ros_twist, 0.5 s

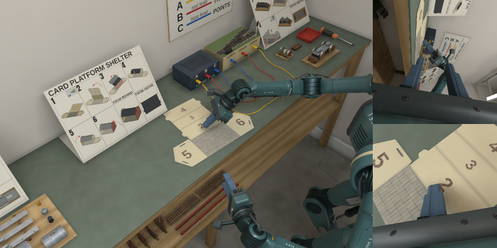R 660 35 888, 48 39 -78, 64 -77 1, 0. L 467 281 928, 72 -70 0, -1 -1 100, 40. Base. Camera 245 936 1894, 34 -61 -71, -88 -47 -2

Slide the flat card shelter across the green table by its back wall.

right_twist: {linear: {x: -0.020, y: 0.009, z: -0.023}, angular: {x: 0.00, y: 0.00, z: 0.00}}
right_gripper: {position: 0.000}
left_twist: {linear: {x: 0.000, y: 0.000, z: 0.000}, angular: {x: 0.00, y: 0.00, z: 0.00}}
left_gripper: {position: 0.040}
cmd_vel: {linear: {x: 0.000, y: 0.000}, angular: {z: 0.000}}
